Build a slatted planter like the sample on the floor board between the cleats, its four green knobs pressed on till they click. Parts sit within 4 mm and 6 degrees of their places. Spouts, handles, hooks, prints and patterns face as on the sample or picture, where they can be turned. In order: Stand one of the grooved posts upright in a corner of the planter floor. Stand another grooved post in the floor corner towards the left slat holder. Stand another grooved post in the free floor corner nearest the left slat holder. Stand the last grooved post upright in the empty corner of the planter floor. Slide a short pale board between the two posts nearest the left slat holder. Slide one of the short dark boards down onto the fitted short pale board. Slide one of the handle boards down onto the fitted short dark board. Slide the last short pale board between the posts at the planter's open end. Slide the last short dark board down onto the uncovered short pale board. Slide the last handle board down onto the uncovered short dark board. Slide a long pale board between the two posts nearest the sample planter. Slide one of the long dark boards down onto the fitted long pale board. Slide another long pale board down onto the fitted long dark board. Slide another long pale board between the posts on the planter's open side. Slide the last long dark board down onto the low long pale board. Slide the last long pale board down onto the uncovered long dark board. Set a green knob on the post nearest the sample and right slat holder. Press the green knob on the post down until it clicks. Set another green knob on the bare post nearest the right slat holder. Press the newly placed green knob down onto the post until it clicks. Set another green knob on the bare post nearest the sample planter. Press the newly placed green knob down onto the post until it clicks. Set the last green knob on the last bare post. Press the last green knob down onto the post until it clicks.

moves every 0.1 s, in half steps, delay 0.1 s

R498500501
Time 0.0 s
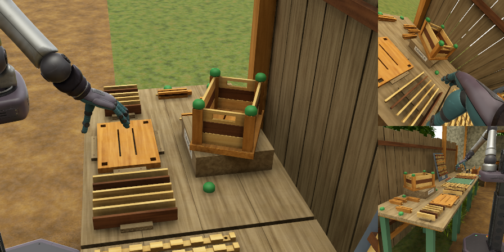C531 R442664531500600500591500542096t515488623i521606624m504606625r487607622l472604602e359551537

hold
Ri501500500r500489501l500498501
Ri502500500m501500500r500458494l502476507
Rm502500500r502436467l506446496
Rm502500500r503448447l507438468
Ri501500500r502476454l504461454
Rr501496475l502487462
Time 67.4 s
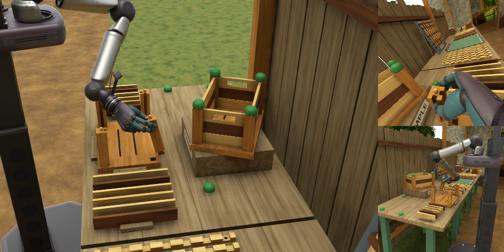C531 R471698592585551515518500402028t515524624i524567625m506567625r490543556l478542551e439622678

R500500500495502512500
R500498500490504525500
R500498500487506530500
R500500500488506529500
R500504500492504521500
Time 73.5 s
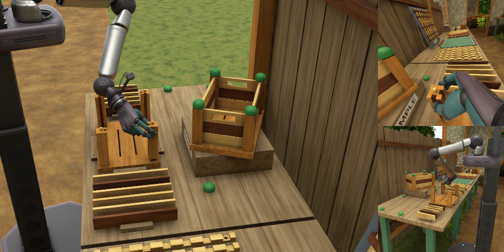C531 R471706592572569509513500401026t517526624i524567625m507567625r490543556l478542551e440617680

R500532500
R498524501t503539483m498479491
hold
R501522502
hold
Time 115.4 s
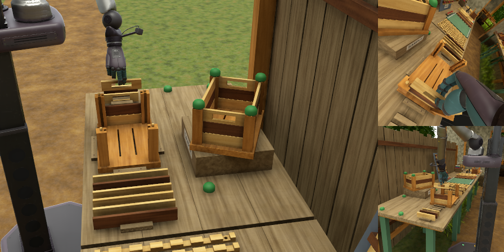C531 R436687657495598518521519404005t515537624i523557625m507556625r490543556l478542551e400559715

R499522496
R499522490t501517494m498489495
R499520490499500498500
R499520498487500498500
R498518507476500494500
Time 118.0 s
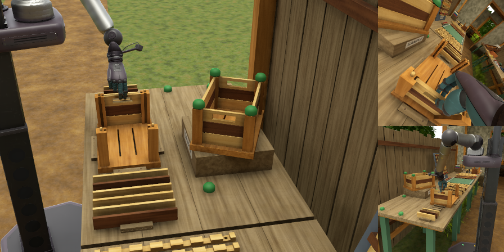C531 R436703658499600500523500403007t514535624i523557625m505556625r490543556l478542551e381591727

hold
Ri500502500
Rm500503500r500500503l501498502
Rt501500500i500501500m501502500r500499504l500499503
Rr500498507l501498506
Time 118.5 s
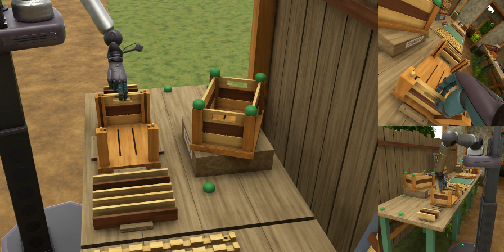C531 R436703658499600500523500403013t514532624i523560625m505561625r490542557l479541552e381591727

Rl500499504
Rt500499500r500500504
Rr500500502l500500502
Rr500500502
Rl500500502
Rt500497500i500503500m500504500r500500502
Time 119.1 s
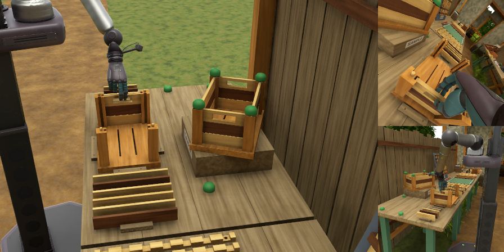C531 R436703658499600500523500403015t515531624i523561625m506561625r490541565l478540558e381591727

R499490498
R499480498500502500500
R497466505500508500500l501499501
R496460511500516500500
R495462525502526499500
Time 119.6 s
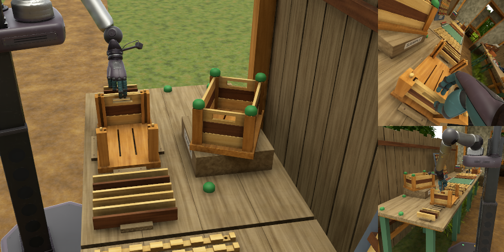C531 R436699659498600500519500402021t514529624i523564625m506565625r490541566l479539560e379588727

R493470535502536499500
R490478543500544500500
R490484546498548501500
R490486546498550501500
R490486546500550500500
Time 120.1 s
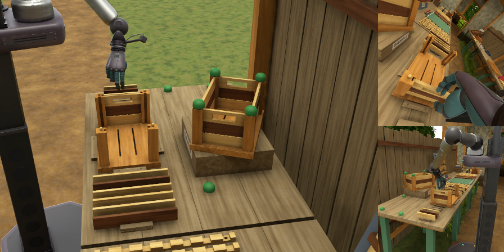C531 R434694667499600500490500400021t514529624i523564625m506565625r490541566l479539560e374588728

R490486546500550500500e507502499
R488486547500550500500
R490488546500550500500
R490488549501550502500
R491490548501550502500
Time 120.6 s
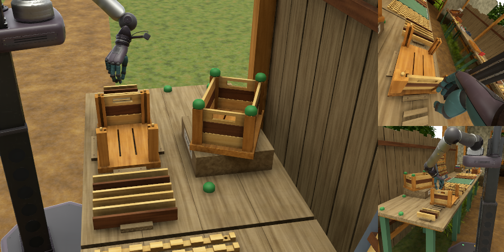C531 R432692677499600500456499410021t514529624i523564625m506565625r490541566l479539560e376587727

R490492549501550502500
R491494548500550500500
R490494549500550500500
R490496549500550500500
R490498549500550500500
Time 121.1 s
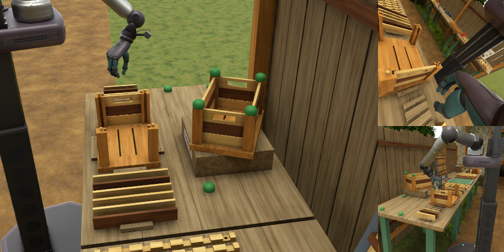C531 R431691688499600500427499431021t514529624i523564625m506565625r490541566l479539560e382585726

R488500547501550502500
R490500549503550500500
R488500550503550500500
R490498549500550500500
R488498547500550500500
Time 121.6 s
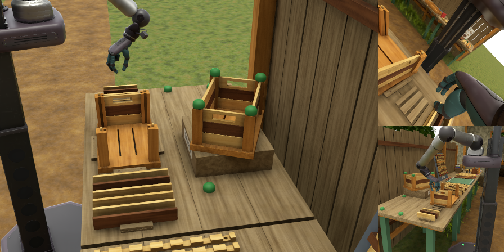C531 R429691699499600501408499461021t514529624i523564625m506565625r490541566l479539560e387583725

R490498546500548500500
R491498532501534502500
hold
R498498504
R499500498502502499500
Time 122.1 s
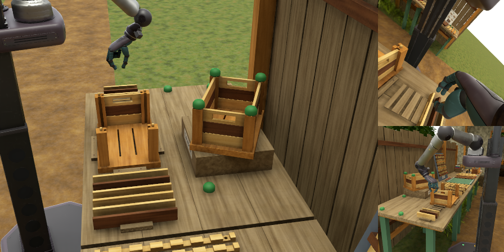C531 R427691705499600501402499482021t514529624i523564625m506565625r490541566l479539560e390582724

R500500497
hold
hold
R496500511500516500500e498506501
R492502528500532500500e504500499
R492508539500544500500e509500498
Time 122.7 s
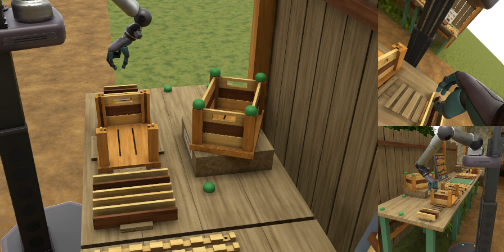C531 R427691706499600501401500486021t514529624i523564625m506565625r490541566l479539560e390582724

R492512542500548500500
R492518539500550500500
R490524538500550500500
R492530533500550500500
R491534532501550502500
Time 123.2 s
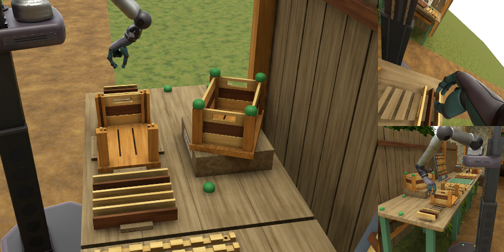C531 R426694715500600500402500520021t514529624i523564625m506565625r490541566l479539560e393582723

R494538529500550500500
R494540529502550499500
R492540528502550499500
R492540528502550499500
R492540528500550500500
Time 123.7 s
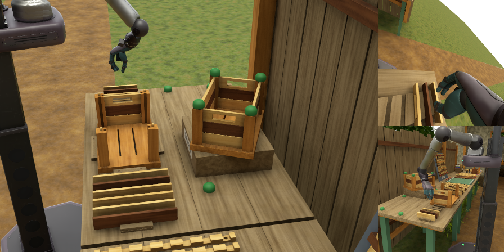C531 R424703722500600500415500553021t514529624i523564625m506565625r490541566l479539560e396585723

R494540527500550500500e503516500
R492540528500550500500
R492540528502550499500
R492540528502550499500
R492540528502552499500
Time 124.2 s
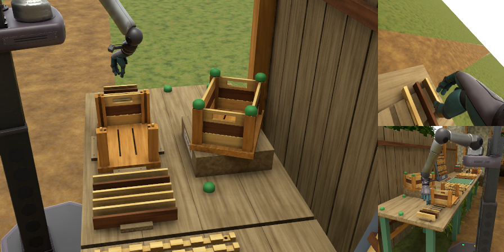C531 R423711728500600500439500579021t514529624i523564625m506565625r490541566l479539560e397588723

R494540529500550500500
R494538529500550500500
R494536527500546500500
R493532522502540499500e491518505
R495524515502530499500
